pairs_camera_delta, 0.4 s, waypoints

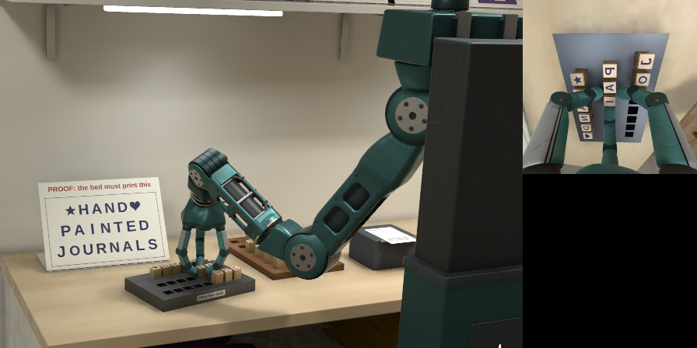R -127 196 1842, -6 97 24, 15 25 -96, 25, tips 0 -21 152, 18 10 151, -18 10 152. Base. Camera 649, 5 -97 -22

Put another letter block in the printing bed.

position x=+0 y=-8 z=-2 rotation rx=+0.2 ry=+0.0 rz=+0.2 grip=+1 thumb thumb_x=+0 thumb_y=+1 thumb_z=+0 index index_x=+2 index_y=+1 index_z=+1 middle middle_x=+1 middle_y=-1 middle_z=+0 | base forward=+0 left=+0 turn_left=+0.0
